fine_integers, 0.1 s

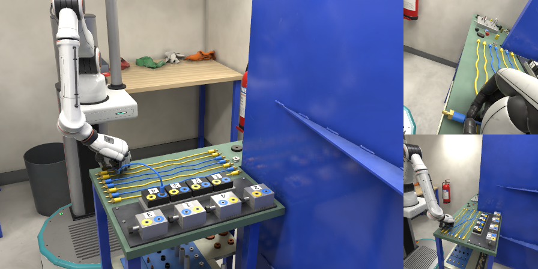R 437 10 4, -21 7 -97, 22 98 2, 0, tips 25 54 155, 27 73 157, 9 62 103, -14 57 92, -30 56 83. Base. Camera 1834 -303 787, -82 40 -41, 43 90 2
43734,957,387,-3213,-29022,-620,0,2457,5356,15478,2654,7319,15742,932,6189,10341,-1403,5722,9185,-3028,5559,8305,0,0,0

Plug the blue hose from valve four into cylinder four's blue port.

43733,959,390,-3214,-29027,-621,48,2845,7993,13912,3243,4839,13885,932,6189,9842,-1403,5722,8785,-2928,5659,7905,9,-14,3
